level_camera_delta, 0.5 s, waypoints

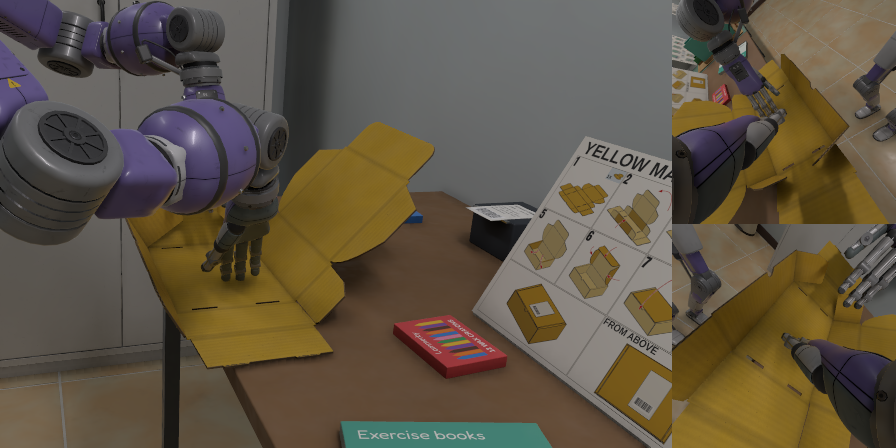R -82 385 866, 26 93 -28, -30 35 89, 29, tips 55 104 74, 27 144 97, 4 153 102, -17 145 98. L -200 288 1115, -10 93 36, -44 -37 82, 29, tips 56 -104 74, 26 -141 101, 4 -154 102, -17 -142 102. Base. Camera 1172, 3 31 95, 100 -8 0

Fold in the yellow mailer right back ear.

R500509493492500499485t501499500i500500500m503481517 L509582492508505497501t500500500i500497496m500499498r500497496
